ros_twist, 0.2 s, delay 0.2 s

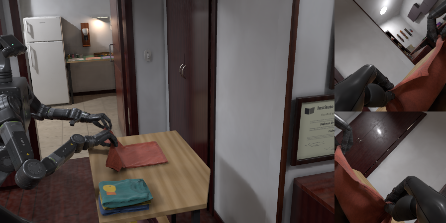R 481 -104 139, 63 27 -73, 61 40 68, 0, tips 15 41 124, 21 52 126, 4 48 126, -12 46 122, -28 48 109. L 482 147 137, 63 -28 -72, -60 42 -68, 0, tips 12 -44 124, 21 -52 126, 2 -52 126, -13 -47 122, -28 -49 109. Base. Camera 330 -1813 834, 24 92 -30, 96 -26 -3

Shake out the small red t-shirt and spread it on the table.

right_twist: {linear: {x: -0.054, y: 0.002, z: -0.054}, angular: {x: -0.28, y: -0.06, z: 0.03}}
right_gripper: {position: 0.000}
right_thumb: {thumb_x: 0.000, thumb_y: 0.000, thumb_z: 0.000}
right_index: {index_x: 0.000, index_y: 0.000, index_z: 0.000}
right_middle: {middle_x: 0.000, middle_y: 0.000, middle_z: 0.000}
right_ring: {ring_x: 0.000, ring_y: 0.000, ring_z: 0.000}
right_little: {little_x: 0.000, little_y: 0.000, little_z: 0.000}
left_twist: {linear: {x: -0.056, y: 0.002, z: -0.053}, angular: {x: 0.25, y: -0.07, z: -0.03}}
left_gripper: {position: 0.000}
left_thumb: {thumb_x: 0.000, thumb_y: 0.000, thumb_z: 0.000}
left_index: {index_x: 0.000, index_y: 0.000, index_z: 0.000}
left_middle: {middle_x: 0.000, middle_y: 0.000, middle_z: 0.000}
left_ring: {ring_x: 0.000, ring_y: 0.000, ring_z: 0.000}
left_little: {little_x: 0.000, little_y: 0.000, little_z: 0.000}
cmd_vel: {linear: {x: 0.000, y: 0.000}, angular: {z: 0.00}}
